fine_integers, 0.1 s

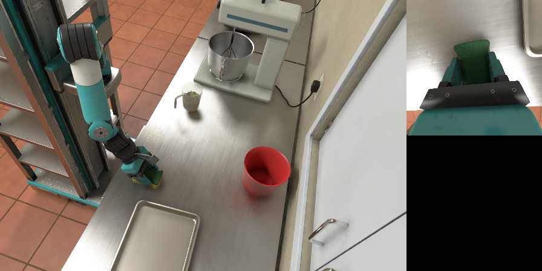R 580 -376 26, 56 1 -83, 2 -100 1, 53. Camera 840 -850 942, -12 61 -78, 95 30 9
58034,-37590,2592,-30054,-356,-9108,5302

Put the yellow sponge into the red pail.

57200,-37981,2384,-30071,-69,-9014,5054
